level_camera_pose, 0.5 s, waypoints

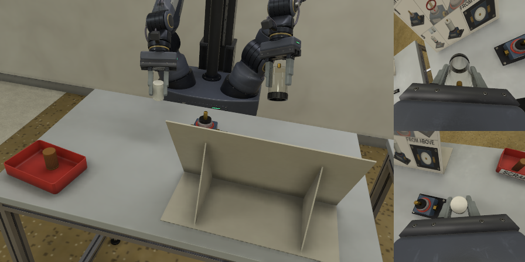R -96 510 970, 2 75 -66, -100 0 -4, 33. L 256 443 931, -3 79 -61, -70 42 58, 53. Base. Camera 668, 3 56 83, 100 -5 0
R476628493502575434400500496033 L564611483497579439430542558053 B500500500

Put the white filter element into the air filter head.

R508629487517574436403500474000 L564611483497579439430542558043
